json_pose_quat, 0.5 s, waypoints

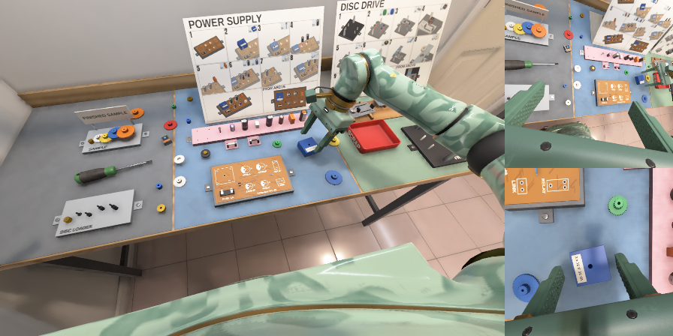R 485 -270 55, -6 31 -95, 98 17 0, 67. L 371 274 360, 52 -44 -73, -27 -90 35, 110. Base. Head -12 58. Camera 146 -15 505, 52 -11 -85, -21 -98 0
{"right": {"position": [0.485, -0.270, 0.055], "rotation": [0.122, -0.634, -0.757, -0.101], "gripper": 0.067}, "left": {"position": [0.371, 0.274, 0.360], "rotation": [0.213, 0.928, -0.075, 0.297], "gripper": 0.110}, "base": [0.000, 0.000, 0.000], "head": [-0.214, 1.008]}

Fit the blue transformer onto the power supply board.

{"right": {"position": [0.486, -0.271, 0.027], "rotation": [0.121, -0.634, -0.757, -0.101]}}
